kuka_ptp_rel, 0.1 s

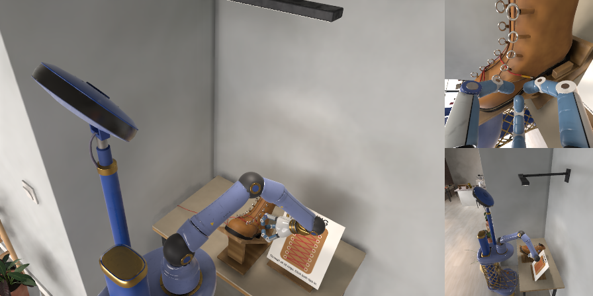R joints 16 55 -30 86 55 103 23, 465 -102 992, -10 84 -53, -1 -53 -85, 18, tips 0 -17 132, 15 8 133, -15 9 133. Torso joints 590. Base. Camera -517 -618 2174, 65 50 -57, 62 -79 2

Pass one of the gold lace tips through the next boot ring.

PTP_REL {A1 0.12, A2 0.02, A3 -0.01, A4 -0.18, A5 -0.06, A6 0.13, A7 0.05}
GRIP(17.7)
